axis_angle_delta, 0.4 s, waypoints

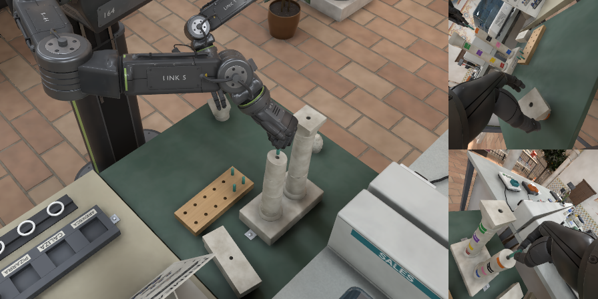R 660 -77 302, 3 1 -100, 94 33 3, 0, tips 14 30 104, 14 46 106, 5 38 53, -8 36 47, -18 35 43. L 317 109 77, 17 10 -98, -86 50 -10, 71, tips 13 3 104, 20 -81 106, 5 -81 105, -8 -34 55, -18 -33 50. Base. Camera 998 -637 1067, -42 48 -77, 76 66 0

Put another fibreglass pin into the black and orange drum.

right position: 0.0 0.0 0.0; thumb: 0.1 1.0 -0.3; index: 0.1 -1.0 -0.4; middle: 0.0 0.0 0.0; ring: 0.0 0.0 0.0; little: 0.1 -0.1 0.0
left position: 0.1 -0.1 -0.1; rotation: -0.89 0.22 0.40 0.1; thumb: 0.0 0.1 0.0; index: 0.0 -0.1 0.0; middle: 0.0 -0.1 0.0; ring: 0.0 0.0 0.0; little: 0.0 0.0 -0.1
base: 0.0 0.0 0.0
